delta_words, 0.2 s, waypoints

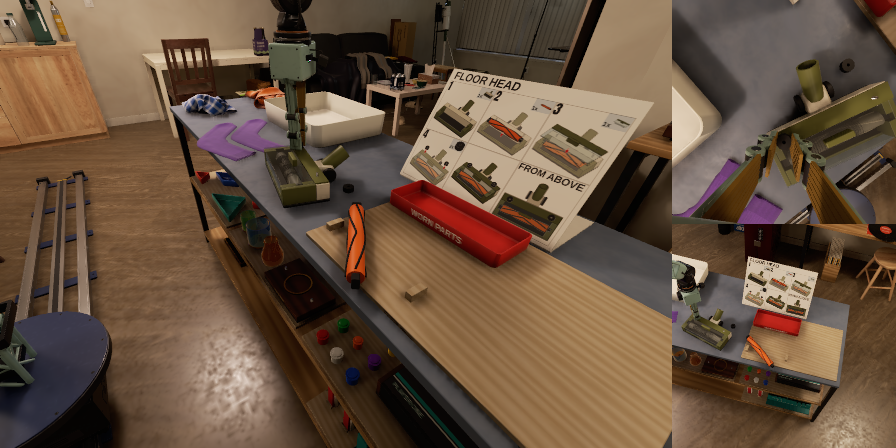R -103 310 888, 0 100 0, -24 0 -97, 26. Base. Camera 391, 1 56 83, 100 -1 0

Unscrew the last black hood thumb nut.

R right 0 ccw 24 open 10 B500501500
